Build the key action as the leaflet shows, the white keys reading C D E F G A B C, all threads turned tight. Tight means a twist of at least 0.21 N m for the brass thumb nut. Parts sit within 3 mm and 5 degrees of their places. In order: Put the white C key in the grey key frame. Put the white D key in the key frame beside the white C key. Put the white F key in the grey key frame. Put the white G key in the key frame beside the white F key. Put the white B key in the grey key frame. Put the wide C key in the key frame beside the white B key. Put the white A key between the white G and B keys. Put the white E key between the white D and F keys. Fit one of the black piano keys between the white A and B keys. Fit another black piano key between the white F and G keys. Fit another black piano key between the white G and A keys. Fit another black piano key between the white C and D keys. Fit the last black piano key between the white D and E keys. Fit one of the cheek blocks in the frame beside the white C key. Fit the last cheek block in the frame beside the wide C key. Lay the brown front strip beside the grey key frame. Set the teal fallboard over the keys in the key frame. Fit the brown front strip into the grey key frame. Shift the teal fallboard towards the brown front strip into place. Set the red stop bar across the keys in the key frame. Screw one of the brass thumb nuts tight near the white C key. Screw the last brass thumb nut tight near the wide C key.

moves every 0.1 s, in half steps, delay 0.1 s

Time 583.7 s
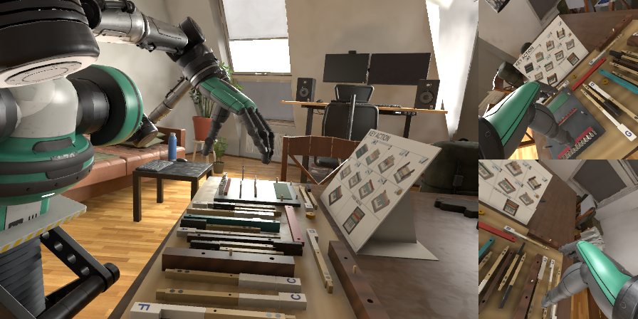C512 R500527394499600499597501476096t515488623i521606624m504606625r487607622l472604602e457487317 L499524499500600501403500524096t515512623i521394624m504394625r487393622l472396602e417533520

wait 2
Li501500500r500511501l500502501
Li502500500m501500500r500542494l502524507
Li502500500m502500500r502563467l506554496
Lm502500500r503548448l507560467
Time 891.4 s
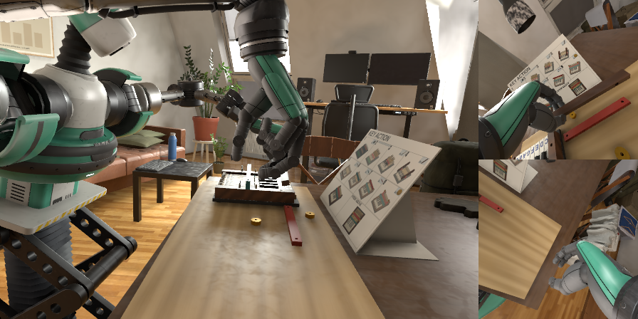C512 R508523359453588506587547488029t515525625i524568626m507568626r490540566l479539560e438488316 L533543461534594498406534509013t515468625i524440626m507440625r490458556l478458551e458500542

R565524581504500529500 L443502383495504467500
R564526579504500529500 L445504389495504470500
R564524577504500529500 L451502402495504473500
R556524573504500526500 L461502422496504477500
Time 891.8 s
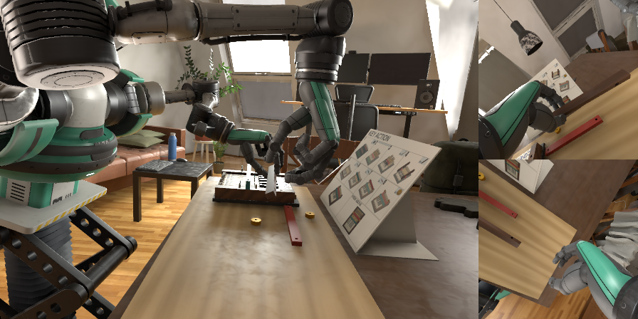C512 R521527375436576508575565490029t515525625i524568626m507568626r490540566l479539560e458488337 L523544437553584494416554510013t515468625i524440626m507440625r490458556l478458551e473500527

R537524569503500519500 L474502446498502483500e536506434
R514522562501500510500 L484500466499500490500e523500459
R499520554501500504500 Le510498481
R490518549
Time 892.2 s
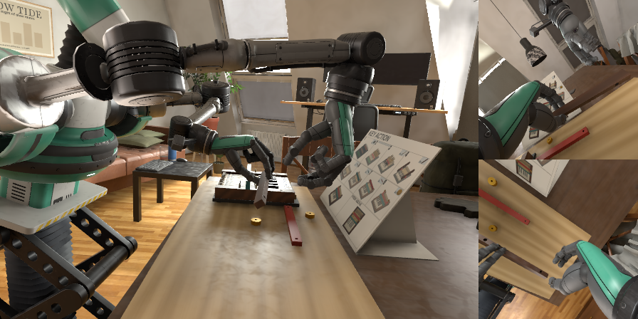C512 R528532390425566510565575492029t515525625i524568626m507569626r490540566l479539560e469493360 L517544425564577492424564510013t515468625i524440626m507440625r490458556l478458551e481502513

R485518550 L500498500500502500500
R484518549
R486516542
R490510528
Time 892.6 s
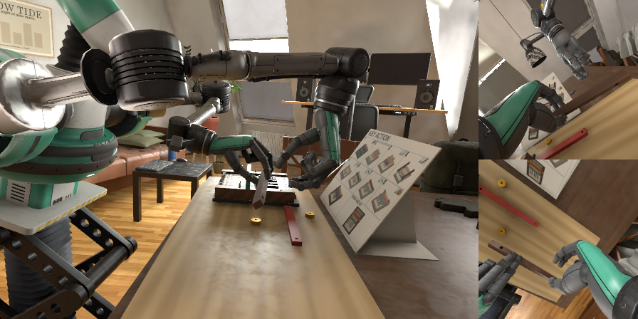C512 R526536400425565510565576492029t515525625i524568626m507569626r490540566l479539560e470494362 L517544424564577492424564511013t515468625i524440626m507440625r490458556l478458551e481502513

R495504512
R498500504
hold
hold
R490508498501500502500
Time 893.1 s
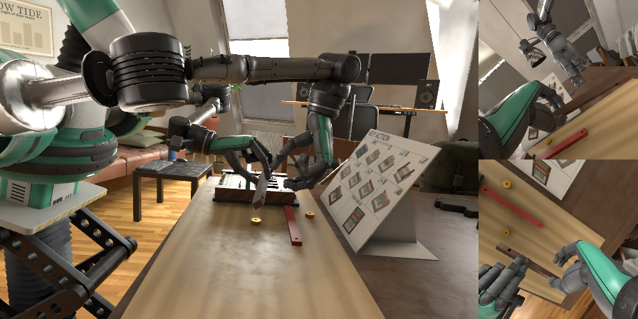C512 R525537403425565510565576492029t515525625i524568626m507568626r490540566l479539560e470495362 L517544424564577491424564511013t515468625i524440626m507440625r490458556l478458551e481502513

R482518495
R476526494503502503500
R475526495503502503500
R475524498
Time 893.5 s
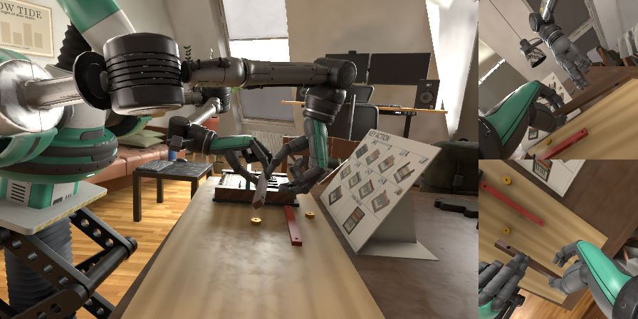C512 R522540403424564511564577492029t515525625i524568626m507568626r490540566l479539560e469496357 L517544424564577491424564511013t515468625i524440626m507440625r490458556l478458551e481502513

R477518501
R481514503
R484512503
R489508502 Lt503479493i498512496r500499500
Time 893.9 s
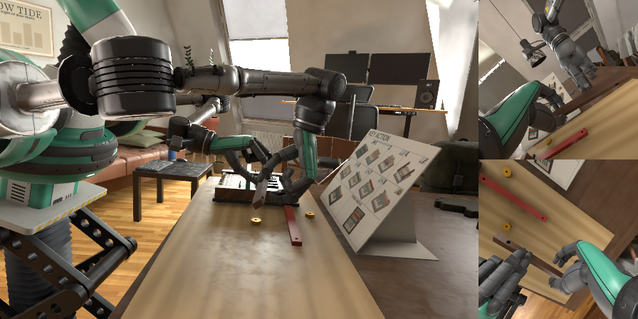C512 R517544403424564512563577493029t515525625i524568626m507568626r490540566l479539560e468497351 L517544424564577491424564511013t515468625i524440626m507440625r490458556l478458551e481502513

hold
hold
hold
Rt500508499i500494499m500494499
hold
